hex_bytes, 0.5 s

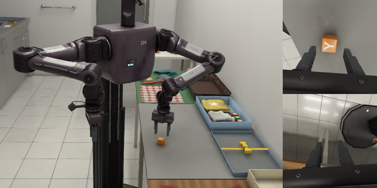R -176 694 1248, 0 100 0, -32 0 95, 30. L 145 833 1565, 0 100 0, 96 0 -29, 55. Base. Camera 1705, 2 37 93, 100 -4 0

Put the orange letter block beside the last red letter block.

800800800800800800BA380B7F897D800800800897800800800
